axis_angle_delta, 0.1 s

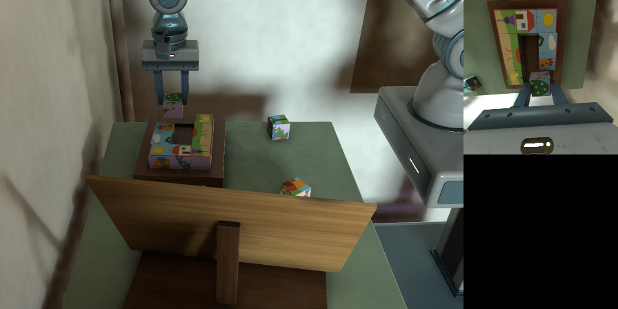R 661 -8 108, 0 0 -100, 100 -1 0, 39. Camera 614 898 612, -7 -81 -58, -100 7 3

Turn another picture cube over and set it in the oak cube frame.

position: 1.1 -0.4 0.0; rotation: 0.01 -0.12 -0.99 4.0; gripper: 2.9
